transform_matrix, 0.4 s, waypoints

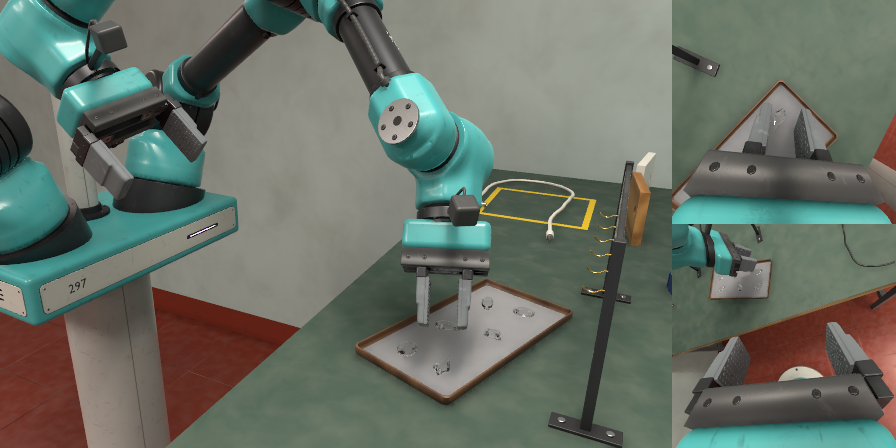R 439 -234 234, 71 8 -69, -7 -98 -19, 94. L 734 -123 73, 19 -52 -83, -96 -29 -4, 30. Camera 902 -656 377, -47 82 -34, 87 49 0
right matrix: 0.697 -0.066 0.714 0.439 -0.179 -0.980 0.084 -0.234 0.695 -0.186 -0.695 0.234; gripper: 0.094
left matrix: 0.220 -0.956 0.195 0.734 -0.802 -0.291 -0.521 -0.123 0.555 -0.042 -0.831 0.073; gripper: 0.030

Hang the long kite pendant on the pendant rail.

right matrix: 0.697 -0.065 0.714 0.439 -0.179 -0.980 0.085 -0.234 0.695 -0.187 -0.695 0.234
left matrix: 0.278 -0.943 0.184 0.740 -0.790 -0.333 -0.515 -0.133 0.546 -0.003 -0.837 0.041
